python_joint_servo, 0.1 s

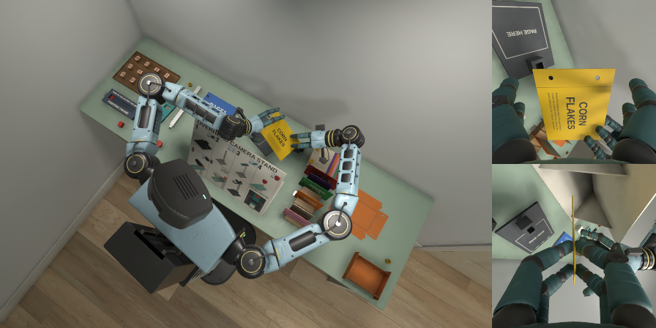R joints 92 34 -91 62 -34 89 61, 519 -89 1002, -36 73 -58, -67 23 71, 0, tips 19 -6 130, 19 7 131, -19 7 131, -19 -6 131. L joints 101 40 -96 125 -127 68 74, 507 35 988, 67 -26 -69, 65 -23 72, 112, tips 19 76 125, 19 -76 125, -19 -76 125, -19 76 125. Torso joints 631. Base. Camera 96 -219 2009, 22 20 -95, 64 -77 -2
right.servo_j([1.606, 0.597, -1.592, 1.082, -0.592, 1.555, 1.073])
right.gripper.move(0.000)
right.move_thumb(0.019, -0.006, 0.130)
right.move_index(0.019, 0.007, 0.131)
right.move_middle(-0.019, 0.007, 0.131)
right.move_ring(-0.019, -0.006, 0.131)
left.servo_j([1.757, 0.703, -1.672, 2.176, -2.210, 1.185, 1.292])
left.gripper.move(0.112)
left.move_thumb(0.019, 0.076, 0.125)
left.move_index(0.019, -0.076, 0.125)
left.move_middle(-0.019, -0.076, 0.125)
left.move_ring(-0.019, 0.076, 0.125)
torso.move(0.631)
base.move(0.000, 0.000, 0.000)

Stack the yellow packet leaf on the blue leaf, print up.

right.servo_j([1.600, 0.602, -1.589, 1.093, -0.595, 1.542, 1.081])
right.move_thumb(0.019, 0.002, 0.127)
right.move_index(0.019, -0.006, 0.124)
right.move_middle(-0.019, -0.006, 0.124)
right.move_ring(-0.019, 0.007, 0.124)
left.servo_j([1.738, 0.691, -1.684, 2.153, -2.238, 1.165, 1.292])
left.move_thumb(0.019, 0.076, 0.124)
left.move_index(0.019, -0.075, 0.125)
left.move_middle(-0.019, -0.077, 0.124)
